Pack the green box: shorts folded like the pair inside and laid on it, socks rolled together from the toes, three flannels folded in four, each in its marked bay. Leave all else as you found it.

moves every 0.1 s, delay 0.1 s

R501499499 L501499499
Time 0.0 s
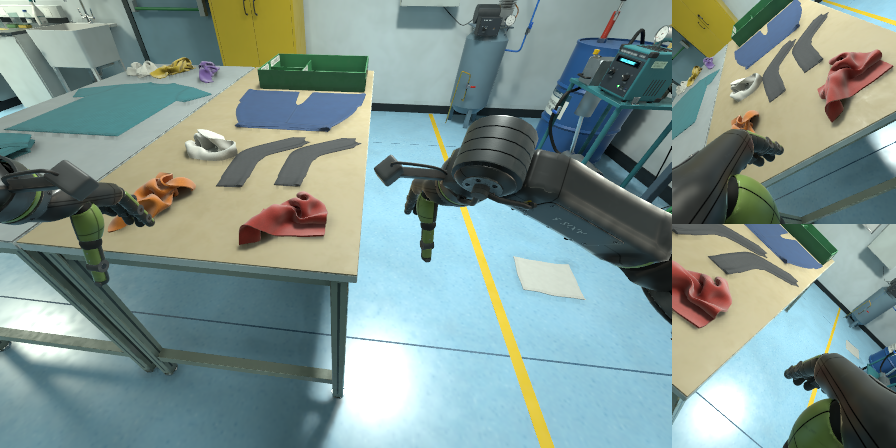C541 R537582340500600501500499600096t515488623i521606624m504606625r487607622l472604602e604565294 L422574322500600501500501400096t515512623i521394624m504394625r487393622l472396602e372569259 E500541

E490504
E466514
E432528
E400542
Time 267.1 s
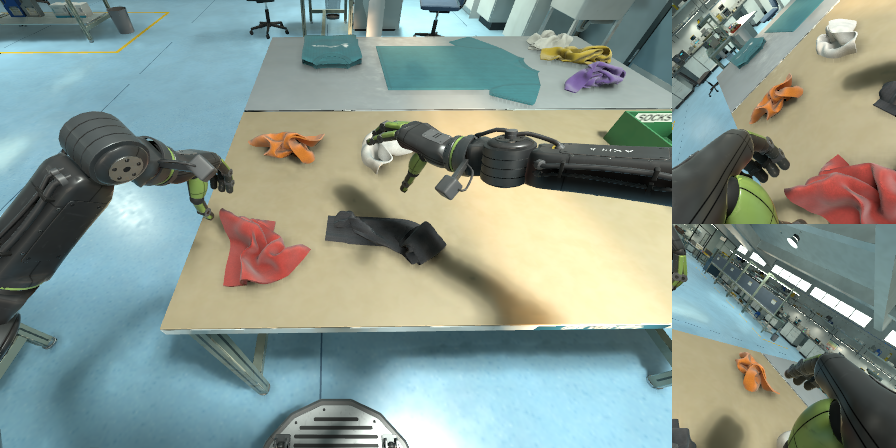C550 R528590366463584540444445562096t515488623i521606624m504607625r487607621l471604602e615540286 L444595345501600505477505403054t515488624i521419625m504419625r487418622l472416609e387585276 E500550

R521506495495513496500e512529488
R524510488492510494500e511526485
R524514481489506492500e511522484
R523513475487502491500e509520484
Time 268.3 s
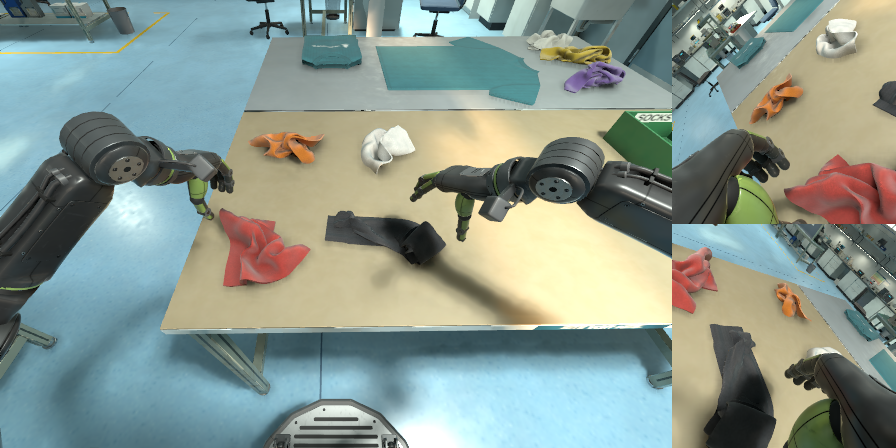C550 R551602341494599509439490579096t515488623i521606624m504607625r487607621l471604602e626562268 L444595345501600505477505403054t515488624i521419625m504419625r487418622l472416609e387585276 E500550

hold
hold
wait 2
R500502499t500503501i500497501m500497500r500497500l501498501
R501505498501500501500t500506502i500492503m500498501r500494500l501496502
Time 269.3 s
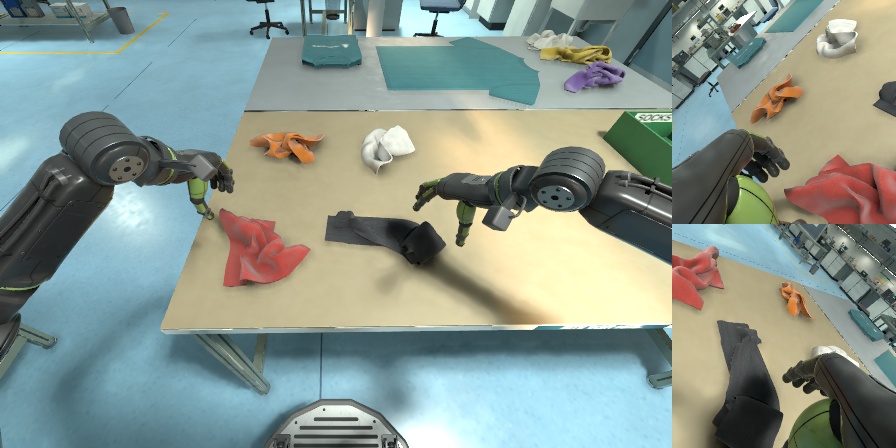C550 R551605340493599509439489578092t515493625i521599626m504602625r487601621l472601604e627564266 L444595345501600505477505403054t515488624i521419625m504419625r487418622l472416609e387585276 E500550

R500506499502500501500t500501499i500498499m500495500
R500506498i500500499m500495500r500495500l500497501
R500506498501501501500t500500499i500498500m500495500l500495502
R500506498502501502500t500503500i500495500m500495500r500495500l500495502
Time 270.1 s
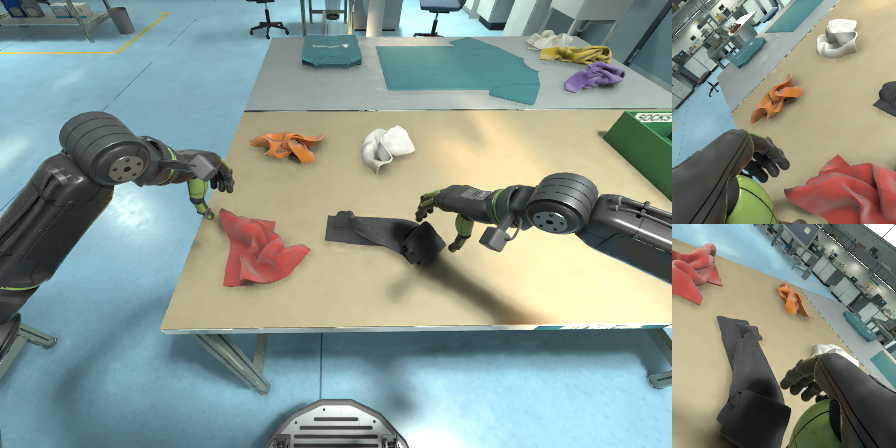C550 R552611339490599513440483579071t516503625i521589626m504590625r487589621l473588610e628565263 L444595345501600505477505403054t515488624i521419625m504419625r487418622l472416609e387585276 E500550

R500506498502501501500t499504500i500496500m500495500r500496500l499499499
R501506498502500501500t500509500i500496500m500495500r500495500l499500499
R501506498501500501500t500504500i500496500m500495500r500495500l500502498
R501506499501501501500t500504500i500495500m500495500r500495500l499508498
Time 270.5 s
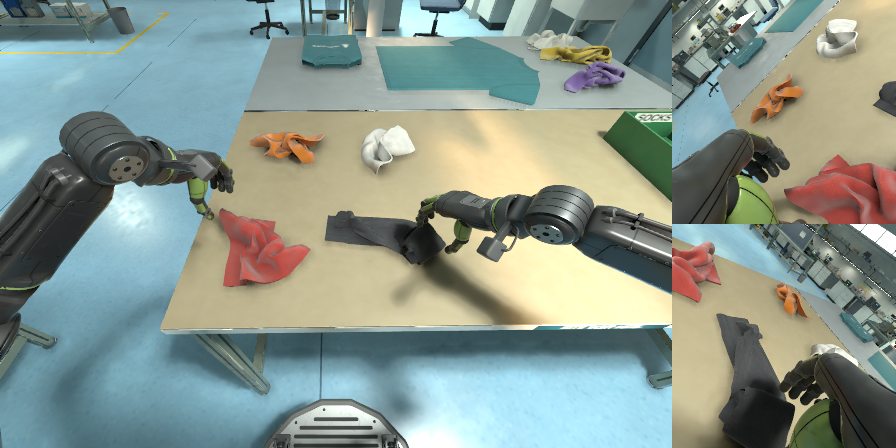C550 R552614339488598516441480578060t515509625i521584626m504583625r488583621l473583611e628566261 L444595345501600505477505403054t515488624i521419625m504419625r487418622l472416609e387585276 E500550

R500506499502501502500t500504500i500495500m500495500r500496500l499508498
R500507499t500509500i500495500m500495500r500495500
R500506498502500501500t500504500i500495500m500495500r500495500
R500506499t500504500i500496500
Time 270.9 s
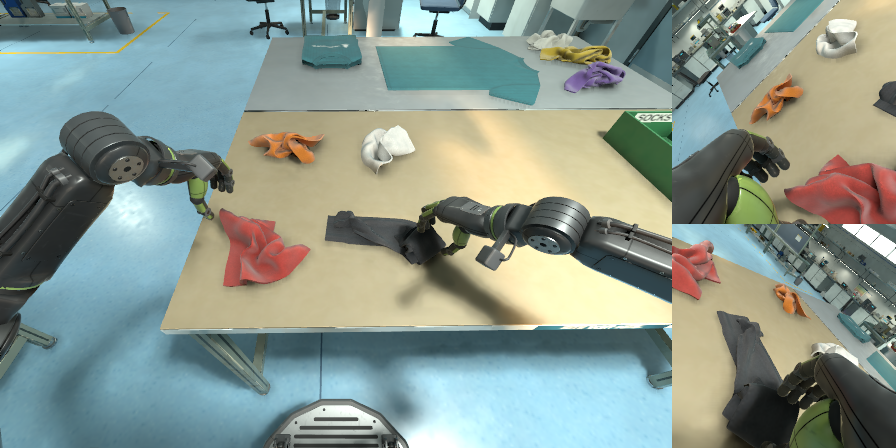C550 R552617339487597518442478579047t515515625i521577626m504577625r488577621l472590609e628567260 L444595345501600505477505403054t515488624i521419625m504419625r487418622l472416609e387585276 E500550

R500509499t500505499i500497499
R499511501t501516497i500492499m500496499
R498512501t500503500i500497500m500498500r500494500l500490500
R498513501t500497501i500502501m500501500r500500501l500486500
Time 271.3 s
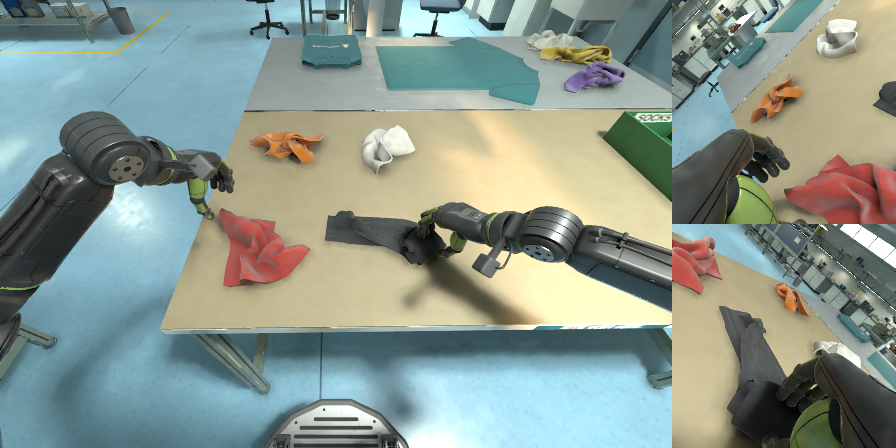C550 R552621339486597519442476578033t515524624i521572625m504573625r488574621l472590609e628569260 L444595345501600505477505403054t515488624i521419625m504419625r487418622l472416609e387585276 E500550

R499513501r500502500
R499512500t500496500r500503500
R499507499
R499503499m499500500
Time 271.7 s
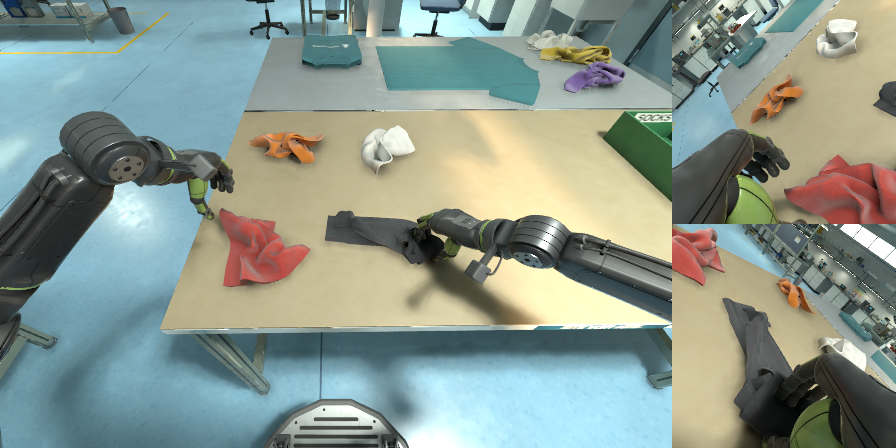C550 R552626340486597519442476578037t515522625i521573626m504574625r488573622l472576609e627572261 L444595345501600505477505403054t515488624i521419625m504419625r487418622l472416609e387585276 E500550

Ri501500499
hold
Rt500499501
Rm500500501
Rt500503500i500499500r500496500l500495500
R500503499t501508499i500496500m500498500r500495500
Rt501517496i499491499m500495499l500495500
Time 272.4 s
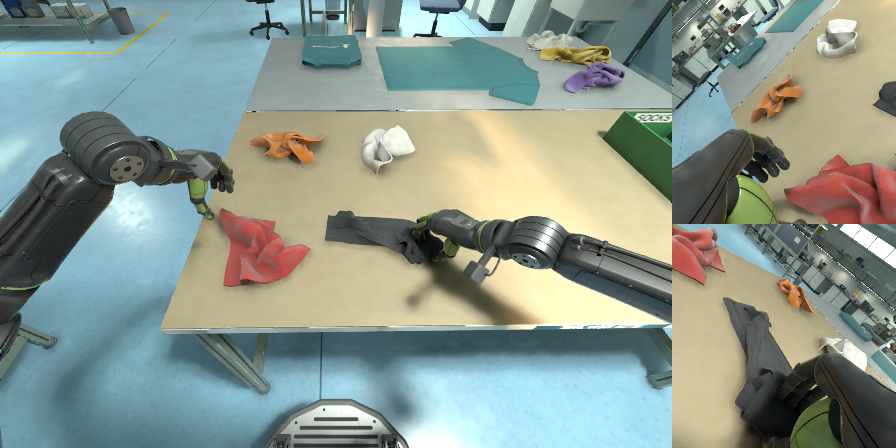C550 R551627340486597520442476578037t515521624i521574625m504573625r488573622l472575609e627572261 L444595345501600505477505403054t515488624i521419625m504419625r487418622l472416609e387585276 E500550

R499502501t502526492i499486497m500492498r500497500
Rt503529488i499482495m501490497r500497500l501497500
R499501500t502519492i500486496m500492498r500496500l501496500
R499501500t502514495i500487497m500493499r500496500l500495500
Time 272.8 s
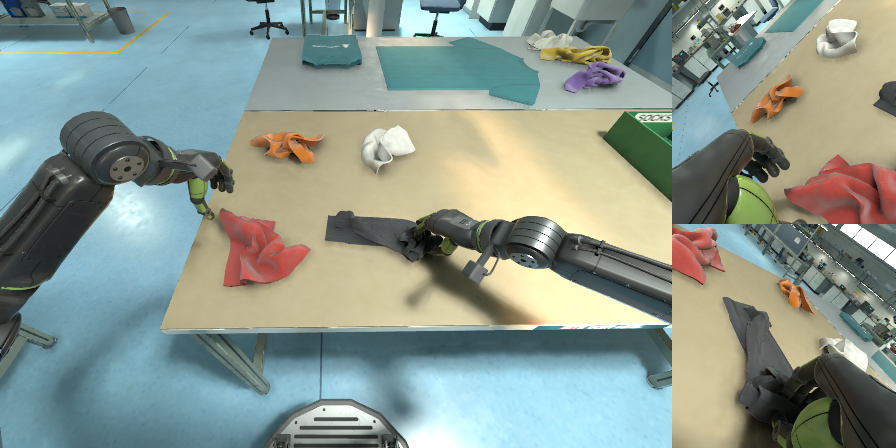C550 R551627341486597520442476578009t516542619i520564623m504567624r488568622l472570609e627572261 L444595345501600505477505403054t515488624i521419625m504419625r487418622l472416609e387585276 E500550

R499501501t502512495i500488497m500494499r500496500l500496500
Rt502516492i500485495m500492498r500496500l500496500
R499501501t502515492i500485495r500496500l500496500
R499501501t502518491i499484495m500492498
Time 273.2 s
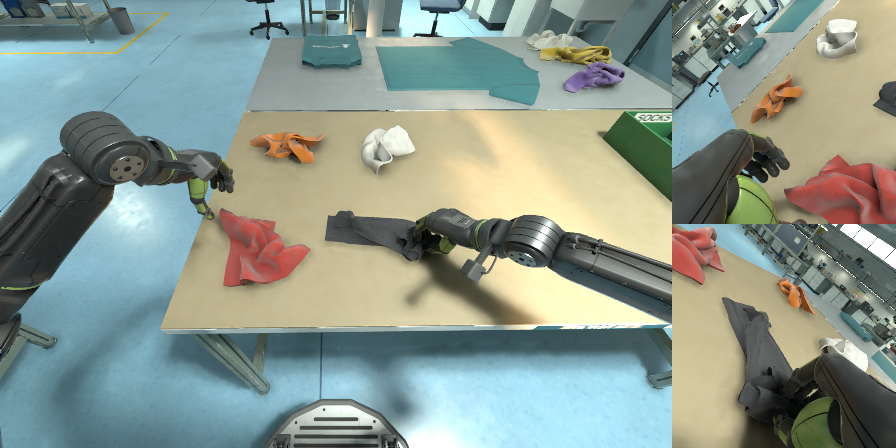C550 R551627341486597520442476578001t517546619i521562624m504562623r488562621l472564609e626573262 L444595345501600505477505403054t515488624i521419625m504419625r487418622l472416609e387585276 E500550

R499501501t502519490i499483494m501492498r500498500l500498500
R499501501t502520490i499482494m501492498r500498500l500498500
R499502501t503521489i500481493m501491497r500498500l500498500
R498502501r500498500
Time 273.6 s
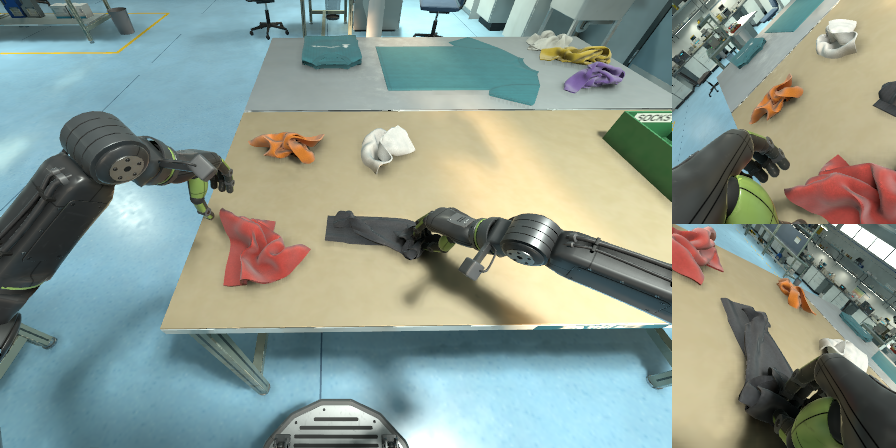C550 R550627342486597520442476578001t517546619i520562625m504561624r488559622l472561609e626573263 L444595345501600505477505403054t515488624i521419625m504419625r487418622l472416609e387585276 E500550

R498502501t503522489m500491497r500498500l500498500
hold
Rt502522488i499480492
Rt502523488m501490496r500498500l500499500
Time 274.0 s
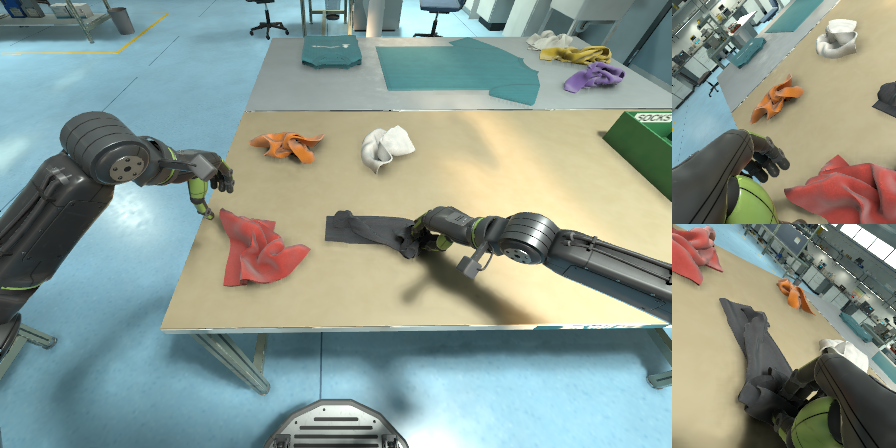C550 R550627343486597520442476578000t517546620i521562625m504560624r488557622l472559609e625573264 L444595345501600505477505403054t515488624i521419625m504419625r487418622l472416609e387585276 E500550

R500502500
Ri499479492
hold
Rm500489496
Rl500499500
Rt502524487r500499500
Ri498478492
hold
Ri499478491m500489495r500499500
R500501500498500499500t503525486r500498500l501499500
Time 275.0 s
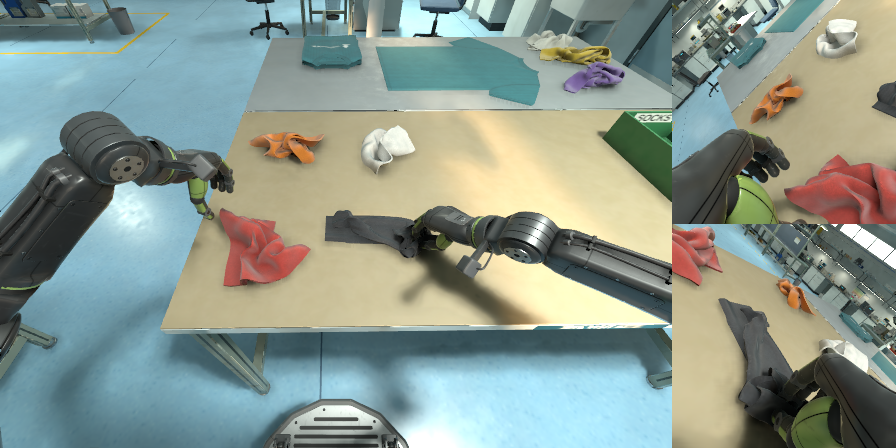C550 R550627343486597520442476578000t517546621i520562626m504559625r487555622l472556609e625573264 L444595345501600505477505403054t515488624i521419625m504419625r487418622l472416609e387585276 E500550

R499496501495498496500
R498491503492495493500i497478491
R497488504490493492500m501489496
R496486504490493492500
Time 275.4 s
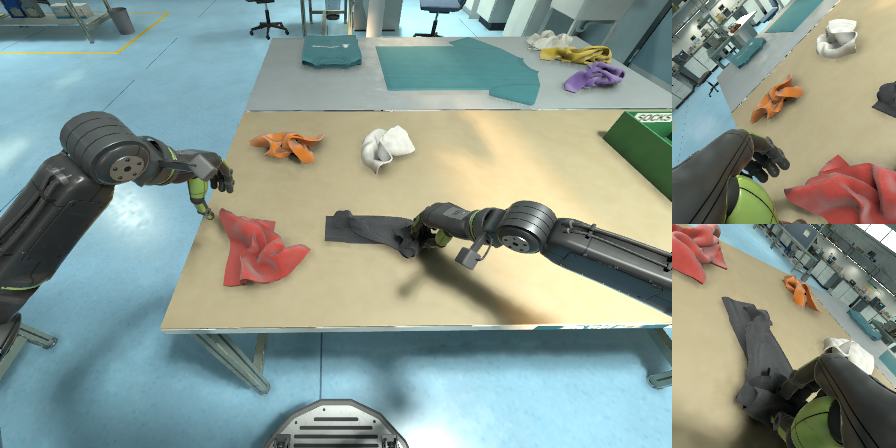C550 R549625343490599513439484577000t518545621i521561626m504559625r487553622l473555609e624572267 L444595345501600505477505403054t515488624i521419625m504419625r487418622l472416609e387585276 E500550

R496485503490494492500i502477491e490490523
R496486503491493492500t503526486l500499500
R494489504492491491500m500490495
R491492505493490490500i497476490r500499500
